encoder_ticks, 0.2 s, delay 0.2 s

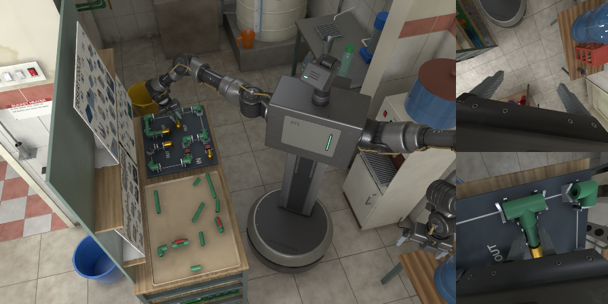R joints 83 112 -137 65 -58 26 10, -60 -746 53, -16 23 -96, -55 79 28, 28. L joints -20 133 23 115 -68 35 138, 419 446 399, 0 0 -100, 0 100 0, 110. Torso joints 817. Camera 1038 70 1549, -53 -25 -81, -38 92 -3
2994,3321,493,2791,1392,2342,2167,28,1823,3562,2313,3355,1272,2441,3621,110,817

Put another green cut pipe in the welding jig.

2968,3325,530,2799,1377,2342,2163,29,1823,3562,2312,3355,1272,2440,3620,110,817
